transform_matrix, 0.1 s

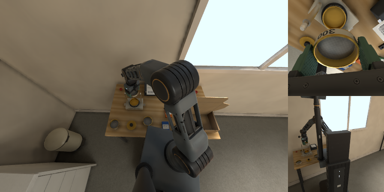R 382 351 206, 0 -1 -100, 90 -44 0, 75. Base. Head 13 58. Camera 7 182 782, 52 12 -85, 23 -97 0
matrix: 0.440 0.898 0.000 0.382 0.898 -0.440 -0.008 0.351 -0.007 0.004 -1.000 0.206; gripper: 0.075
base: 0.000 0.000 0.000
head: 0.228 1.007

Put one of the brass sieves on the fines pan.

matrix: 0.440 0.898 -0.001 0.378 0.898 -0.440 -0.004 0.354 -0.004 0.001 -1.000 0.153; gripper: 0.066
